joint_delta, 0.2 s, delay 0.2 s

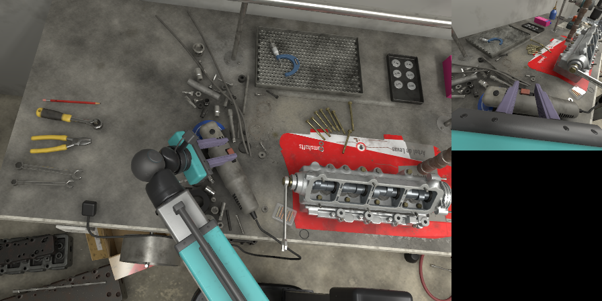R joints 51 88 64 126 95 96, 234 -569 1020, -69 -43 -59, -53 85 0, 40. Torso joints 673. Camera 306 -217 1941, -7 -35 -93, -99 -7 10

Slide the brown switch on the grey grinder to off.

R506490499500489504500
